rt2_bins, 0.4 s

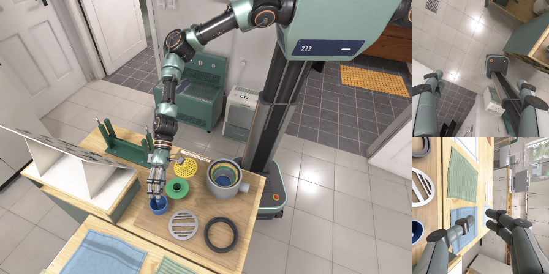R 515 -584 245, 88 -9 -46, 45 -13 88, 18, tips 0 -18 145, 12 17 146, -12 17 146. L 314 325 536, 0 0 -100, 0 -100 0, 126, tips 0 75 145, 12 -74 147, -12 -74 147. Camera 845 -447 915, -65 3 -76, 2 100 2

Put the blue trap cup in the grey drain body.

0 121 116 86 182 165 56 218 128 128 128 128 128 128 128 128 128 128 128 128 128 128 128 0 128 128 128 128 128 128 128 128 128
